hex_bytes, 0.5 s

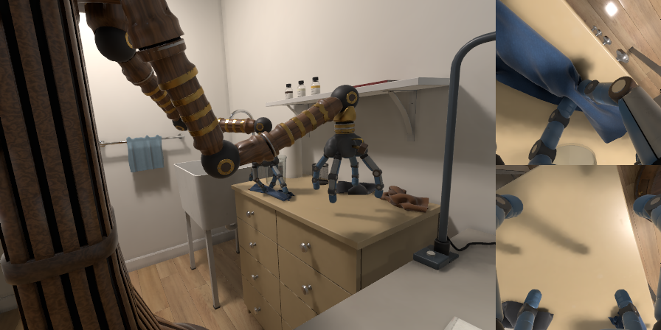R 297 243 779, 1 100 0, -76 0 65, 174, tips 0 -97 179, 97 0 179, 0 96 179, -97 0 179. L 66 319 1122, 0 100 0, -87 0 -49, 10, tips 0 14 179, 140 0 160, 0 -16 179, -144 0 159. Base. Camera 494, -1 18 98, 100 7 0

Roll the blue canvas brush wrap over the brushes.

81078E7FA7F47A786445C80088C80071A8008008007197FF8E38007FF92B7F87F8800800800FFF800800800800800800800800800800800800800800800
